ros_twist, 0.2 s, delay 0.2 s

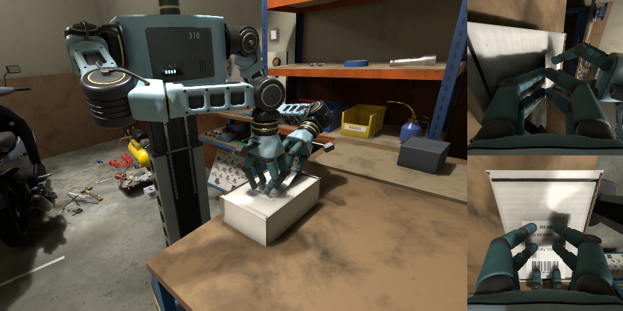R 435 49 947, 0 -1 -100, -97 -24 0, 23, tips 19 -20 131, 19 19 131, -19 20 131, -19 -20 131. L 415 123 952, 21 -84 -50, 12 -48 87, 0, tips 19 5 130, 19 -5 130, -19 -5 130, -19 6 130. Base. Camera 867 -290 1257, -79 47 -39, 53 85 -6

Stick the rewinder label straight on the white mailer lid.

right_twist: {linear: {x: -0.001, y: -0.004, z: -0.013}, angular: {x: 0.00, y: 0.00, z: 0.00}}
right_gripper: {position: 0.023}
right_thumb: {thumb_x: 0.000, thumb_y: 0.000, thumb_z: 0.000}
right_index: {index_x: 0.000, index_y: 0.000, index_z: 0.000}
right_middle: {middle_x: 0.000, middle_y: 0.000, middle_z: 0.000}
right_ring: {ring_x: 0.000, ring_y: 0.000, ring_z: 0.000}
left_twist: {linear: {x: -0.001, y: -0.002, z: 0.001}, angular: {x: 0.00, y: 0.00, z: 0.00}}
left_gripper: {position: 0.000}
left_thumb: {thumb_x: 0.000, thumb_y: 0.000, thumb_z: 0.000}
left_index: {index_x: 0.000, index_y: 0.000, index_z: 0.000}
left_middle: {middle_x: 0.000, middle_y: 0.000, middle_z: 0.000}
left_ring: {ring_x: 0.000, ring_y: 0.000, ring_z: 0.000}
cmd_vel: {linear: {x: 0.000, y: 0.000}, angular: {z: 0.00}}
